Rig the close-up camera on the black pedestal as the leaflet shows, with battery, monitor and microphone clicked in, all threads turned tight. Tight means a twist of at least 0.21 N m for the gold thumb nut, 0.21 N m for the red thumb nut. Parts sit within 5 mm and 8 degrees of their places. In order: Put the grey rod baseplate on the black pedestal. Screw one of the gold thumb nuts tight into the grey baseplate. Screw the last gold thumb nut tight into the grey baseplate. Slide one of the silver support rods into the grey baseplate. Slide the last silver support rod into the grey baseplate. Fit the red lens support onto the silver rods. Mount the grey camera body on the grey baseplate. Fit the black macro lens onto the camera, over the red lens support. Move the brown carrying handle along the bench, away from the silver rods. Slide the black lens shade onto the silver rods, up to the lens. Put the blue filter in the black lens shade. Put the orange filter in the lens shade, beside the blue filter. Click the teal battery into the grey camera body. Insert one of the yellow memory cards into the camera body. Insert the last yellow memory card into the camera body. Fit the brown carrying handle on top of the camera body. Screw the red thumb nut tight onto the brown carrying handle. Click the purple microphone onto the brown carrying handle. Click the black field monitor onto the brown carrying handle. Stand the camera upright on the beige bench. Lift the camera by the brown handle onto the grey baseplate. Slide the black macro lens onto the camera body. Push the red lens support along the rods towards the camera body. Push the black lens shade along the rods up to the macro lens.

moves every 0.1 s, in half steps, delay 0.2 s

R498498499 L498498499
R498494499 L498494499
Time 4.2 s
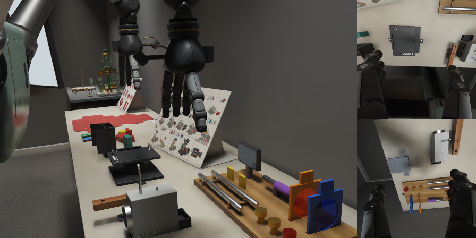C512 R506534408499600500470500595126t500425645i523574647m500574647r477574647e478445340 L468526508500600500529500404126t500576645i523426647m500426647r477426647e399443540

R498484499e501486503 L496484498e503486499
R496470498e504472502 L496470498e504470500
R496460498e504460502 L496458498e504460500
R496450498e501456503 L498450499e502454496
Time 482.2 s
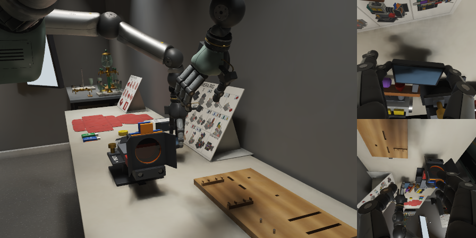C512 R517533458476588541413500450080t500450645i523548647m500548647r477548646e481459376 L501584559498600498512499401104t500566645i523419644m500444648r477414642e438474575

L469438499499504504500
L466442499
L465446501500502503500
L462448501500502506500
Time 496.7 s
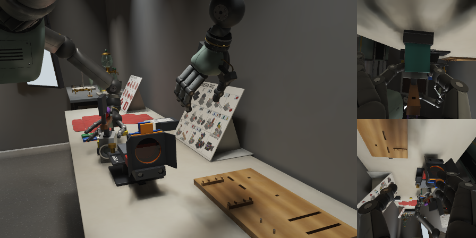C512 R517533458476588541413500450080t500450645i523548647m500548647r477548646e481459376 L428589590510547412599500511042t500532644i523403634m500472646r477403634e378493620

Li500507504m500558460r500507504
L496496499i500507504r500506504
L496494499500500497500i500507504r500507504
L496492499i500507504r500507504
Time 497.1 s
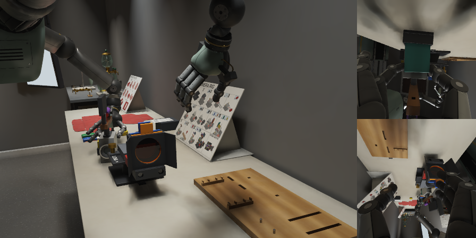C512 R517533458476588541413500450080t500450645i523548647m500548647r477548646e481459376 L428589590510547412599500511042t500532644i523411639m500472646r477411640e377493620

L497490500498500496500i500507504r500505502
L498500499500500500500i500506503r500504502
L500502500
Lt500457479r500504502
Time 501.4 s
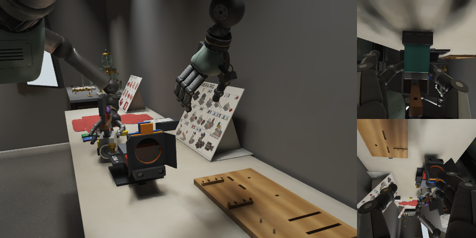C512 R517533458476588541413500450080t500450645i523548647m500548647r477548646e481459376 L427589590512547412599495512042t500531644i523422645m500471646r477422645e374493621

L499492502
L499492502498500499500
L497494500
L497496500500500500500
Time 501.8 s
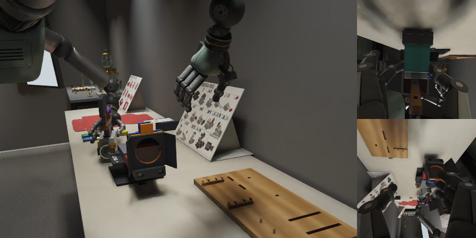C512 R517533458476588541413500450080t500450645i523548647m500548647r477548646e481459376 L428588590512546412599496512042t500531644i523422645m500471646r477422645e374492621

hold
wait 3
L498500499
L498504499
L497506497
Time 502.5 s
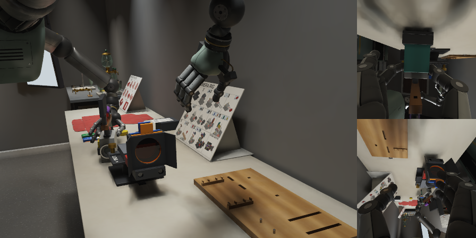C512 R517533459476588541413500450080t500450645i523548647m500548647r477548646e481459376 L428588590512547412599496512042t500531644i523422645m500471646r477422645e374492621

L497504497
hold
L498498496
hold
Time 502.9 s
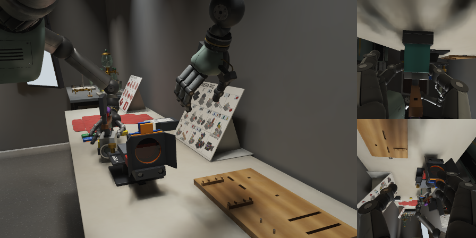C512 R517533459476588541413500450080t500450645i523548647m500548647r477548646e481459376 L428589590512547412599496512042t500531643i523422645m500471646r477422645e375493620

hold
Lt500467487m500549474
Lt500488497m500519495
Lt500501500m500500501
hold
Lt500501500m500501500
Lm500501500
Lt500502500m500499499
Lt500507500i500492496m500493499r500492496
Lt500513501i500486492m500488500r500486492
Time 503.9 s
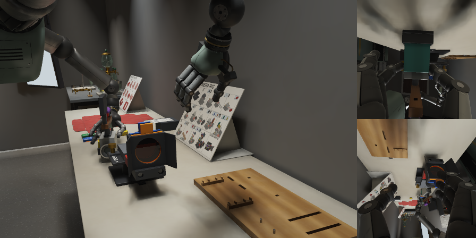C512 R517533458476588541413500450080t500450645i523548647m500548647r477548646e481459376 L428589590512546412599496511048t500534644i523422645m500468647r477422645e375493620

Lt500512501i500484491m500488500r500483489
Lt500507501i500487491m500493500r500487491
Li500489491r500489492
Li500495496r500491494
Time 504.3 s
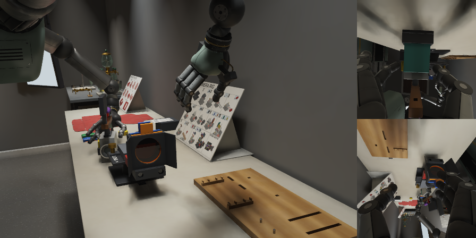C512 R517533458476588541413500450080t500450645i523548647m500548647r477548646e481459376 L428589590512546412599496512071t500545645i523405636m500456646r477407636e375493620

L497498500
L497500500
L497500500i500496496r500499499
Li500497497
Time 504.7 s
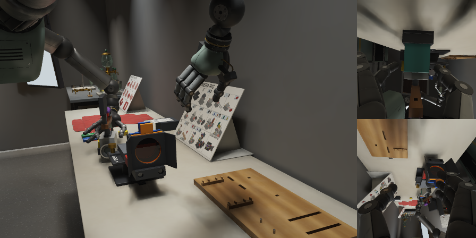C512 R517533458476588541413500450080t500450645i523548647m500548647r477548646e481459376 L427589590512546412599496512072t500545645i523401632m500456646r477398630e375493620

Li500497497
Li500497498
hold
L499498502t500504500i500497497m500497500
L498496506t500507500m500493500
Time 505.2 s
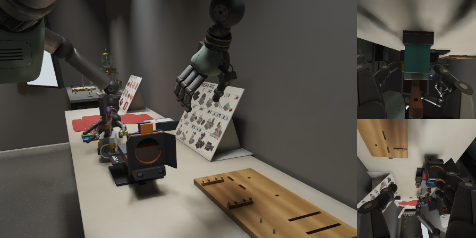C512 R517533458476588541413500450080t500450645i523548647m500548647r477548646e481459376 L427589590512546412599496512072t500545645i523399631m500456646r477398629e375494620

L497492513t500510500m500490500
L496486523t500512500m500489500
L495478533
L492468546
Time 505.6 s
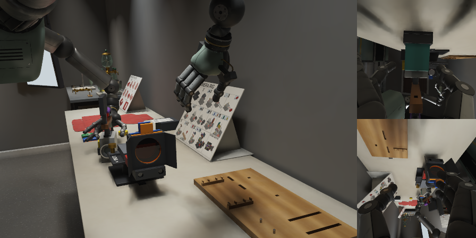C512 R517533458476588541413500450080t500450645i523548647m500548647r477548646e481459376 L427588593512547412599496512089t500554645i523398629m500447646r477398629e376492620

L492462552m500498500
L492460554
L493466547500500500500
L495474533
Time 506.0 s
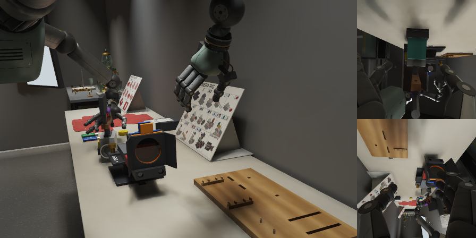C512 R517533458476588541413500450080t500450645i523548647m500548647r477548646e481459376 L426581604512546412599496512099t500559645i523398629m500442646r477398629e380487621

L497486516
L497494503
hold
hold
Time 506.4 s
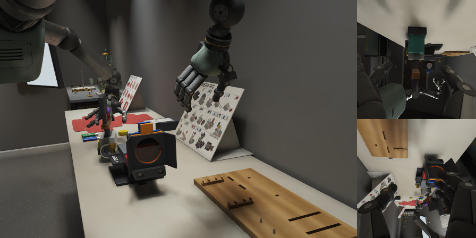C512 R517533458476588541413500450080t500450645i523548647m500548647r477548646e481459376 L425577609512546412599496512099t500560645i523398629m500442646r477398629e382484621

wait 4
L498500496
hold
hold
hold
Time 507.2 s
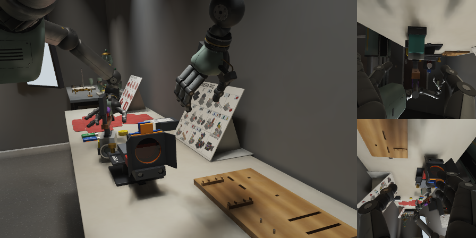C512 R517533458476588541413500450080t500450645i523548647m500548647r477548646e481459376 L425577608512546412599496511099t500560645i523398629m500442646r477398629e382484621

Lt500501500i500501501m500499500r500501501
Lt500505501i500508506m500495501r500508506
Lt500511501i500518513m500489501r500518513
Lt500513500i500524515m500487500r500524515
Lt500512499i500521512m500489499r500521512
Lt500507499
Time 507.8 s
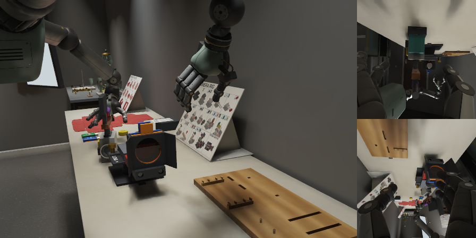C512 R517533458476588541413500450080t500450645i523548647m500548647r477548646e481459376 L425577608512546412599496512123t500571646i523416642m500430647r477416642e382484621

hold
Li500503501
hold
L498492496t500496500i500504500m500505500r500504500
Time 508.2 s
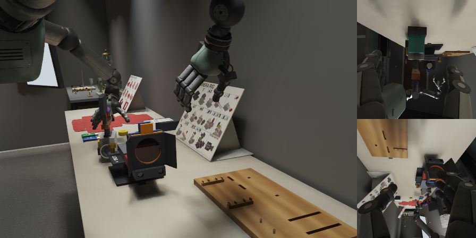C512 R517533458476588541413500450080t500450645i523548647m500548647r477548646e481459376 L425577609512546412599496512126t500576645i523426647m500426646r477425647e382484621

L498484493503500500500t500492500i500507500m500508500r500508500
L499466483506500500500t500490500i500510500m500510500r500510500
L498444472509500502500t500490500i500510500m500510500r500510500
L500426460516500503500t500491500i500510500m500511500r500510500
L501420450524500503500t500492500i500510500m500511500r500511500
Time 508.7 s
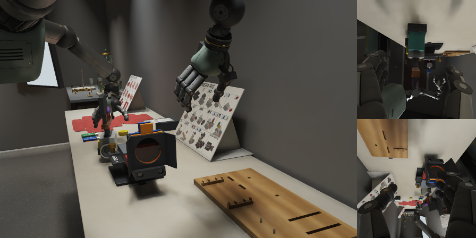C512 R517533459476588541413499450080t500450645i523548647m500548647r477548646e481459376 L426572606512549414599496512114t500567645i523435647m500435646r477435647e374478623

L502428446536500505500t500494499i500511499m500511500r500510499
L506446444546500508500t500494499i500511499m500511500r500511499
L508464446553500509500t500494500i500511500m500512500r500511500
L507480450559498509500t500492500i500511500m500511500r500511500
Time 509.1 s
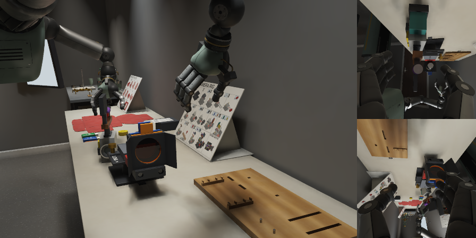C512 R516533458476588541413500450080t500450645i523548647m500548647r477548646e481459376 L427557596511567427599497512092t500558645i523448646m500448646r477447647e354469624

L504484456556498509500t500491500i500506500m500505500r500506500
L502480462546498508500t500490500i500505500m500504500r500505500
L499476467533500505500t500490499i500503500r500503500
L495478475521500503500t500498500m500503500
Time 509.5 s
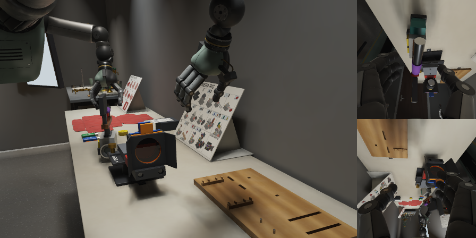C512 R517533458476588541413499450080t500450645i523548647m500548647r477548646e482459376 L429552586506591460599499513074t500551645i523458646m500459646r477458646e355464624

L495486482514500502500t500484498i500511499m500511499r500511499
L496494489509500502500t500501500i500501500m500501500r500501500
L497502492504500501500t500498500
L497508495t500501501
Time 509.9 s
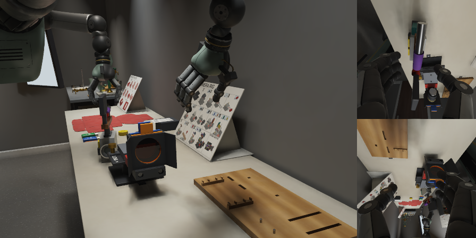C512 R517533458476588541413500450080t500450645i523548647m500548647r477548646e481459376 L429549581504597475599499513058t500541645i523464646m500465646r477464646e359461624

L497508497t500499500
L498506499
hold
hold
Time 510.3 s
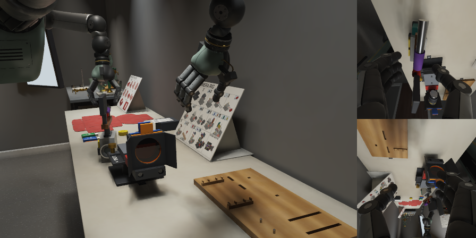C512 R517533458476588541413500450080t500450645i523548647m500548647r477548646e481459376 L429550580504597476599499513061t500541645i523462646m500462646r477461646e360461624

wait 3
L497498500
hold
L497498500
hold
hold
L498500499498500499500t500496500i500503500m500503500r500503500
L500504497496500499500t500495500i500505500m500505500r500505500
L501508496494500498500t500495500
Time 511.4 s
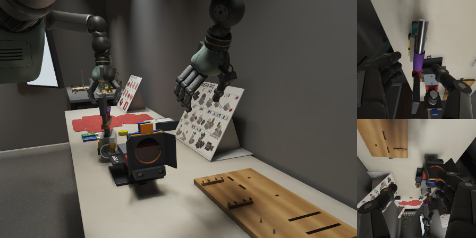C512 R517533458476588541413500450080t500450645i523548647m500548647r477548646e481459376 L429550580504597476599499513060t500540645i523462646m500462646r477462646e360462624

L502512494494500498500t500495500i500505500m500504500r500505500
L502522491493500499500t500489498i500505499m500505499r500505499
L501532487t500499500i500501500m500501500r500501500
L501538487t500494499i500503500m500503500r500503500e513510503
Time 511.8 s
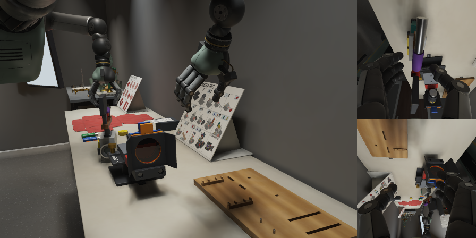C512 R517533458476588541413500450080t500450645i523548647m500548647r477548646e481459376 L429553579505596472599499513051t500535645i523467646m500467646r477467646e360464624

L499540486498500499500t500503501i500500501m500500501r500500501e514512502
L499538486e517510502
L498536487m500499500r500499500e518512500
L498528493
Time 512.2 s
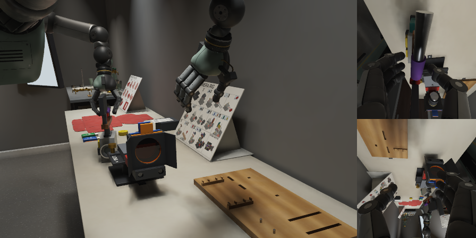C512 R517533458476588541413500450080t500450645i523548647m500548647r477548646e481459376 L430561576505595470599499513045t500532644i523469646m500469647r477469647e363466624

L498516496
L500506497
L497502497
hold
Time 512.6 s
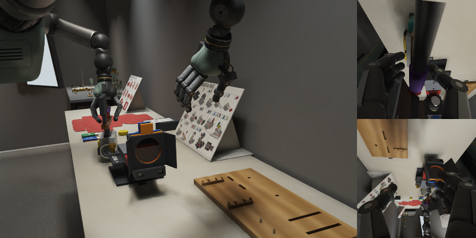C512 R517533458476588541413500450080t500450645i523548647m500548647r477548646e481459376 L430567575505595470599499513048t500534645i523468647m500468646r477468647e365468624

hold
Lt500498500i500502500m500502500r500502500
Lt500495500i500506500m500505500r500505500
Lt500491500i500509500m500508500r500508500
Lt500489500i500511500m500511500r500511500
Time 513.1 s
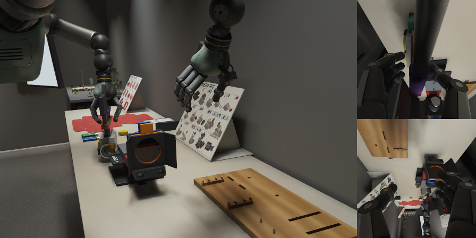C512 R517533458476588541413500450080t500450645i523548647m500548647r477548646e481459376 L430567575505595470599499513047t500533645i523469647m500469646r477469647e365468624

Lt500488500i500511500m500512500r500512500
Lt500491500i500504500m500508500r500508500
Lt500488496i500506498m500505498r500505498
L497500500t500474487i500514494m500512495r500512495
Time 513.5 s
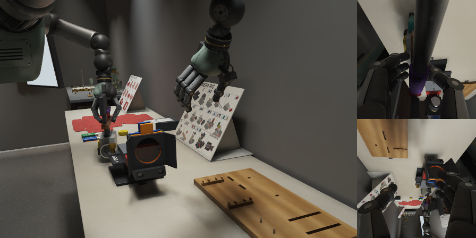C512 R517533458476588541413500450080t500450645i523548647m500548647r477548646e481459376 L430567575505595470599499513024t500522645i523481647m500480647r477480647e365468624

Lt500462476i500523490m500520491r500521491
Lt500461474i500523490m500522491r500522491
Lt500461475i500524490m500522491r500523491
hold
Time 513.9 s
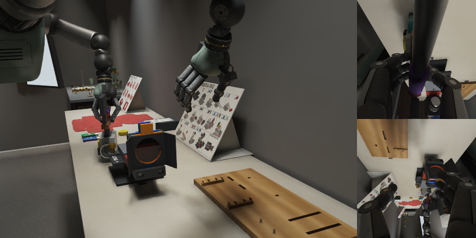C512 R517533458476588541413499450080t500450645i523548647m500548647r477548646e481459376 L430567575505595470599499513019t500519644i523482646m500482646r477482646e365468624

L497498500
hold
L497496500
L497494500
L497492500
L497486500
L499476502
L500466500
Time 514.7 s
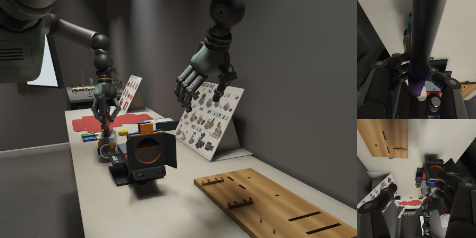C512 R517533458476588541413499450080t500450645i523548647m500548647r477548646e481459376 L430567575505595470599499513019t500519644i523482646m500482646r477482646e365468624

L498458499
L498440499
L497430500
L497430500
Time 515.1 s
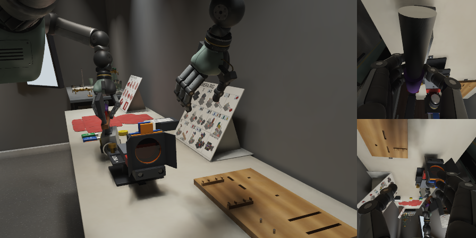C512 R517533459476588541413499450080t500450645i523548647m500548647r477548646e481459376 L430561575505595470599499513019t500518644i523482646m500481647r477485646e363465624

L497432500
L498428499
L500430500501498498500e494470495
L497434500e495470493
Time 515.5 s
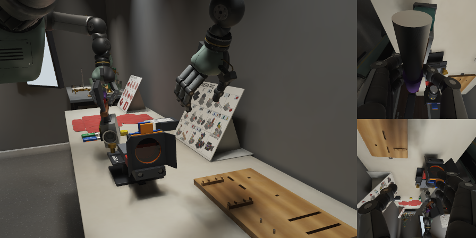C512 R517533459476588541413500450080t500450645i523548647m500548647r477548646e481459376 L430547575505595470599499513019t500518644i523482646m500481647r477485646e360461624

L497442500e495480496
L496452499e498486496
L497466500e500488497
L498478499e503490497
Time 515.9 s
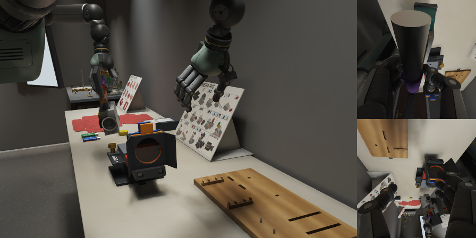C512 R517533458476588541413499450080t500450645i523548647m500548647r477548646e481459376 L430535575506595470599498514019t500518644i523481646m500481647r477485646e358456623

L498484499e505494497
Le504498498
hold
hold
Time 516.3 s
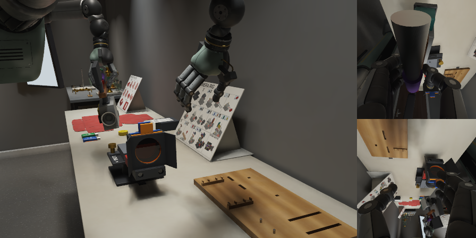C512 R517533459476588541413499450080t500450645i523548647m500548647r477548646e481459376 L430533575506595470599499514019t500518644i523481646m500481647r477485646e358455623

hold
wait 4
L497496497
L497502497
L497512500
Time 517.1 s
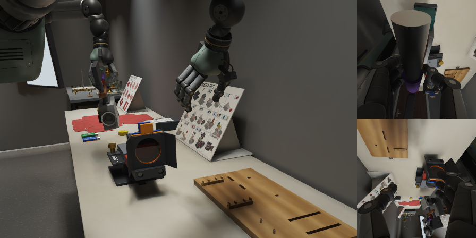C512 R517533459476588541413499450080t500450645i523548647m500548647r477548646e481459376 L430533575506595470599498514019t500518644i523481646m500481647r477485646e358456623

L497522500
L498532499
L497538497
L496540499e507510501
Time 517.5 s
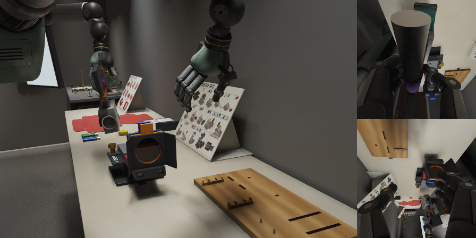C512 R517533459476588541413500450080t500450645i523548647m500548647r477548646e481459376 L430538575506595470599498514019t500518644i523481646m500481647r477485646e359458624

L497542500
L497542500
L498542499
L497536497
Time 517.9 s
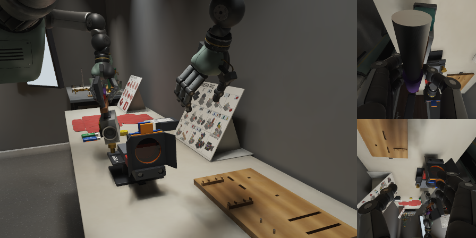C512 R517533459476588541413500450080t500450645i523548647m500548647r477548646e481459376 L430550575506595470599499514019t500518644i523481646m500481647r477485646e361462624

L498528499
L497522500
L496516499
L497506500
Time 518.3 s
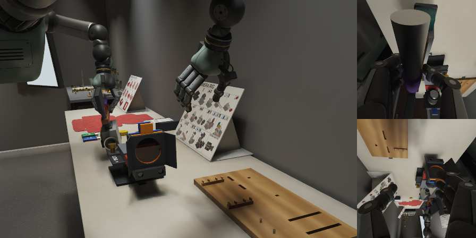C512 R517533459476588541413499450080t500450645i523548647m500548647r477548646e481459376 L430560575505595470599499514019t500518644i523481646m500481647r477485646e363466624

L497500500
L498496499m500524489r500520490
L498494499498502499500
L499494502
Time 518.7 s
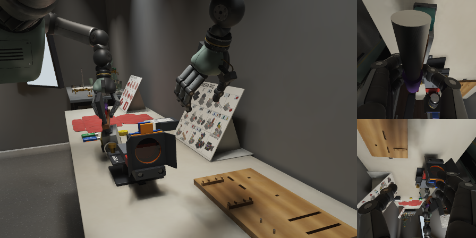C512 R517533459476588541413500450080t500450645i523548647m500548647r477548646e481459376 L430563575506595470599499514019t500518644i523481646m500481647r477485646e364467624

L499494504497500500500
L500496506496498502500
L503496508495500503500
L504498511492500503500
